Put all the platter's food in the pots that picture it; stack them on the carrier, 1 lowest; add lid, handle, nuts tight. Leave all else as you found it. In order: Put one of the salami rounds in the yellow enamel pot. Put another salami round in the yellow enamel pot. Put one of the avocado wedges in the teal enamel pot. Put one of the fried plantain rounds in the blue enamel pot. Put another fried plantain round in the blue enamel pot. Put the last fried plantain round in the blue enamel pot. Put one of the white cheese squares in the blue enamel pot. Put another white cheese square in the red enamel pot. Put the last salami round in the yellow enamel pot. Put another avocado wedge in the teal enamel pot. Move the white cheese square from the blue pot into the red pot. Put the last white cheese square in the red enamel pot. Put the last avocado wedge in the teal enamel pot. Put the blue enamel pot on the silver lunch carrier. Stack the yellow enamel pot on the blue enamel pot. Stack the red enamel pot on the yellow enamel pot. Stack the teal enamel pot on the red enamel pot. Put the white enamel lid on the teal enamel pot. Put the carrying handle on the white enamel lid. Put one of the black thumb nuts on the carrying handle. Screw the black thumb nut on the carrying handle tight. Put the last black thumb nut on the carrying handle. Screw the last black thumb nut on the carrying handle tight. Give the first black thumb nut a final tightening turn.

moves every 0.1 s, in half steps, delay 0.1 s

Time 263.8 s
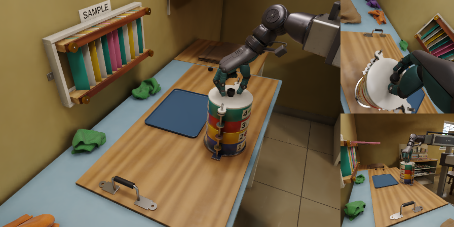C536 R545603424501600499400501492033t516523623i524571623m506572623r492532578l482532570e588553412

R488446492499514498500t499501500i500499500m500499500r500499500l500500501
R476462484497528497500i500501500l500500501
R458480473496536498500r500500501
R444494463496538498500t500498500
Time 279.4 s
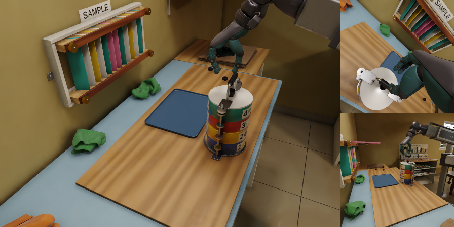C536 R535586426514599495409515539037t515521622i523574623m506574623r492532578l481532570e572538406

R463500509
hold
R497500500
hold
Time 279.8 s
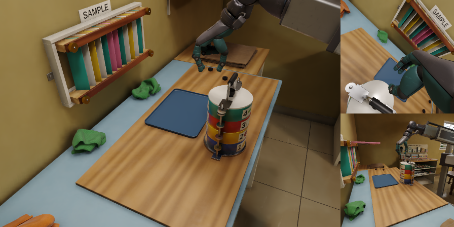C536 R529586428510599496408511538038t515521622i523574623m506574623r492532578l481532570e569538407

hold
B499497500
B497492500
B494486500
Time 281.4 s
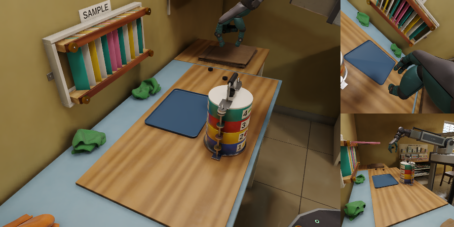C536 R554586482510599496408511538038t515521622i523574623m506574623r492532578l481532570e595538461

B478444498
B478444498
B479446499
B480449499
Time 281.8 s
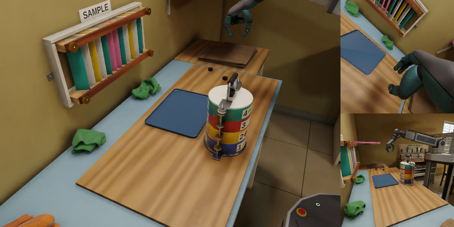C536 R566586506510599496408510539038t515521622i523574623m506574623r492532578l481532570e606538485

B481451499
B482454499
B484458499
B485462499
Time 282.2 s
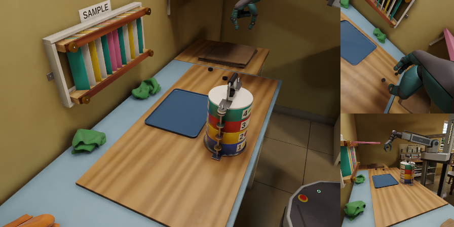C536 R576586526510599496408510539038t515521622i523574623m506574623r492532578l481532570e616538505

B487467500
B489472500
B492478500
B494483499
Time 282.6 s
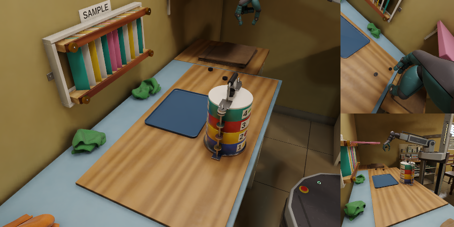C536 R582586538510599496409510539038t515521622i523574623m506574623r492532578l481532570e622538517

B496489500
B498495500
R497500497
hold
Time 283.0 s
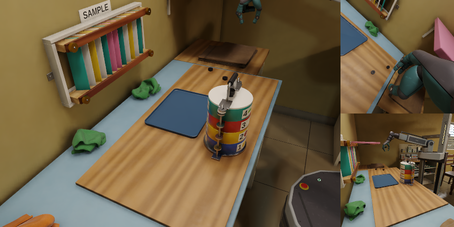C536 R583586541510599496409510539038t515521622i523574623m506574623r492532578l481532570e623538520

hold
hold
R490530501
R480560499500498503500
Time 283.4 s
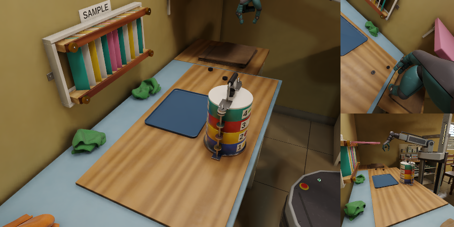C536 R582588541510599496409510539038t515521622i523574623m506574623r492532578l481532570e622540520

R472584498501496504500
R467596500503496506500
R467602500503498506500
R467602500503498506500
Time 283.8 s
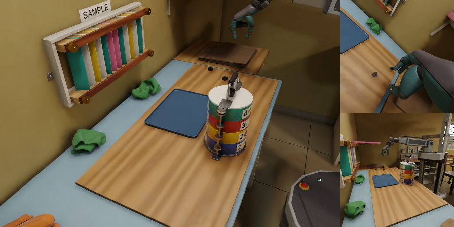C536 R576608541506600497407507537038t515521622i523574623m506574623r492532578l481532570e619557520

R467600500503498506500
R467602500503496506500
R467602500503496506500
R469598498503498506500
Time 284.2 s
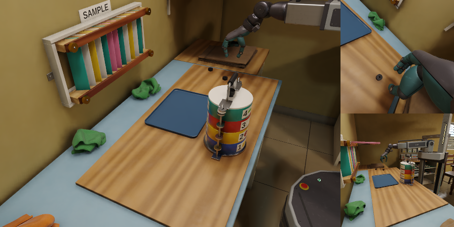C536 R569630541503600499406503535038t515521622i523574623m506574623r492532578l481532570e614576520

R473584500501498504500
R479564500501498504500
R489534499
R496510498
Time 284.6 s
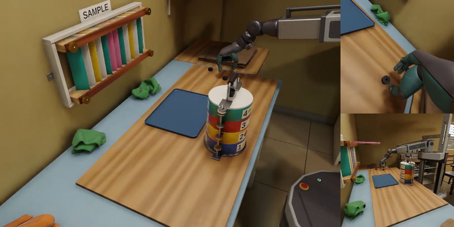C536 R564644541500600500406500534038t515521622i523574623m506574623r492532578l481532570e611589520

hold
hold
R499508496
R498518491
R498528491
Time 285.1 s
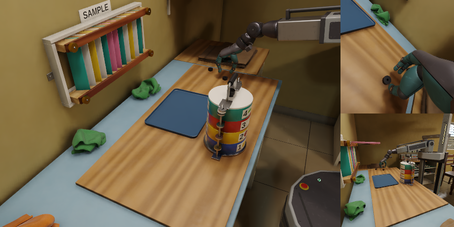C536 R564645540500600500406500534038t515521622i523574623m506574623r492532578l481532570e611590519

R499532496
R499530499
R499526499
R499514499
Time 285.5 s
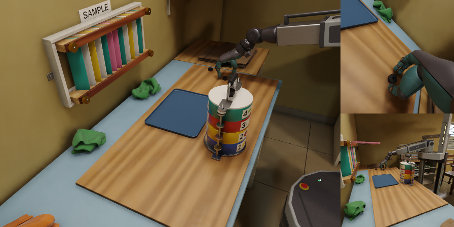C536 R564651539500600500406500534038t515521622i523574623m506574623r492532578l481532570e611596519

hold
hold
R499500501t500505500i500499500m500496500
Rt500506500i500497500m500495500
Rt500506500m500495500
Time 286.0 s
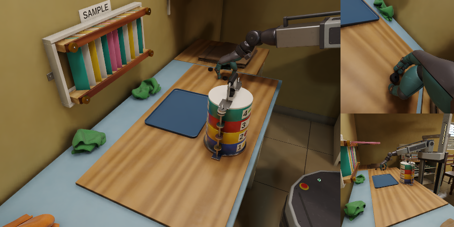C536 R564653539500600500406500534034t515523622i523574623m506572623r492532578l481532570e611596519

Rt500505500i500497501m500494500
Rt500504500i500498500m500495500
Rt500504500i500496500m500494500
Rt500504500i500493500m500494500
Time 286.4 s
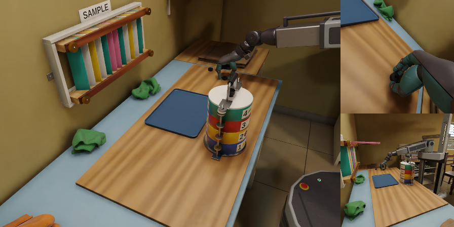C536 R564653539500600500406500534023t515529622i523570623m506565623r492532578l481532570e611596519

Rt500499500i500495500m500499500
Ri500495499
Rt501505499i500498500m500496499l501500500
Rt501511497i500497499m500494498r500499498l501500498
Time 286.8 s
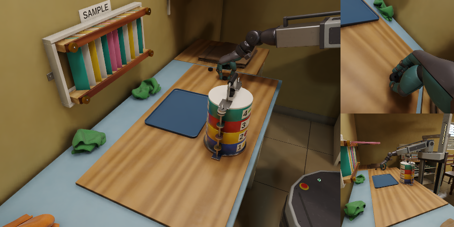C536 R564652539500600500406500534021t515528622i524564623m506563623r492532578l482532570e611596519

Rr500499496l502499496
Rt501510497i499496499m500495498r500499496
Ri499495499m500494498r500499496l501499496
Rr500499496l501499496
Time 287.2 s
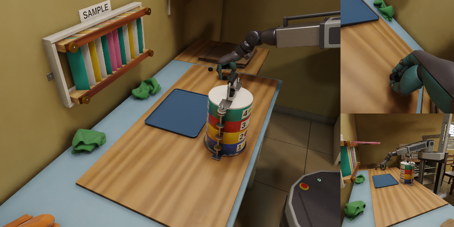C536 R564653539500600500406500534018t515530622i524565623m506562623r492530574l483531566e611596519

Rr500499496l501499496
Rt501510497r500499496l501500496
R499486499r500499496l501500497
R497462494t501511497r500499496l501500497
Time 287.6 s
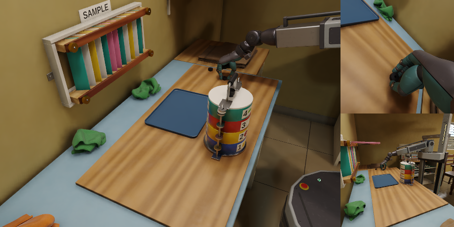C536 R564651539500600500406500534018t515530622i524565623m506562623r492529569l483531561e611595519

R497440479500496500500r500499496l500500497
R495432453499490499500r500499496
R494428433499486499500
R493428426500484500500t501512496i499494499m500493497r499500497
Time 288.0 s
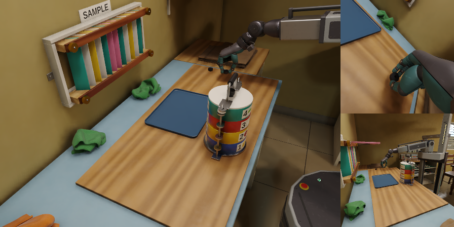C536 R563637530500600500404500528018t515530622i524565623m506562623r492528565l483530557e611583512

R491428424500482500500t501513496m500492497
R491428424500482500500r500501498l501501500
R491428424500484500500r500501498
R491428424497484500500
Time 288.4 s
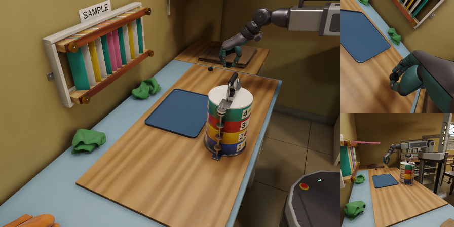C536 R562621514500600501401500515018t515530622i524565623m507562623r492529564l483531557e611570500

R490428426497484500500
R491428427499484499500
R491428424500484500500
R492430422499482501500
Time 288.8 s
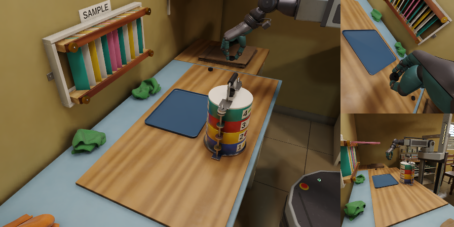C536 R561607499500600501400500505018t515530622i524565623m507562623r492529564l483531556e611560492

R492436419497482500500
R491446415499482499500
R489458407499482499500
R487468402499484501500
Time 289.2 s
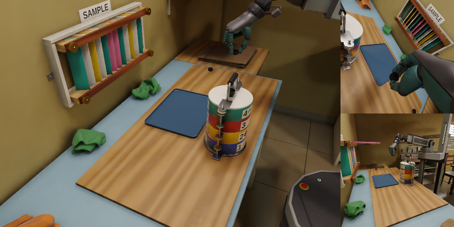C536 R559593478500600501401500490018t515530622i524565623m507562623r492529564l483531556e609547477

R489480397499484501500
R489490397497482500500
R489498397499482499500
R489500397499484499500
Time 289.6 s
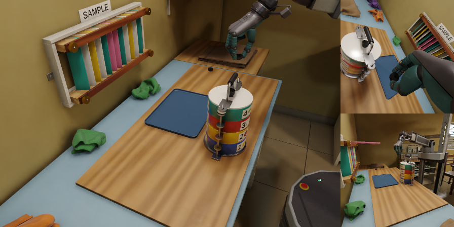C536 R557590458500600500402500479018t515530622i524565623m507562623r492529564l483531556e608545465

R492514416499486501500
R495534453499490501500
R497538484497494500500
R497520497
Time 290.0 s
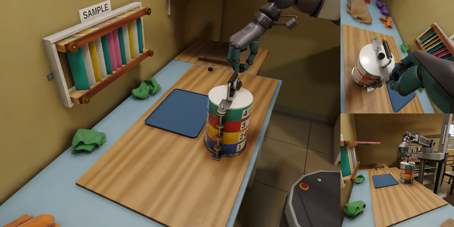C536 R556596443500600500405500470018t515530622i524565623m507562623r492529564l483531556e605549453

hold
hold
hold
Rt502513496
hold
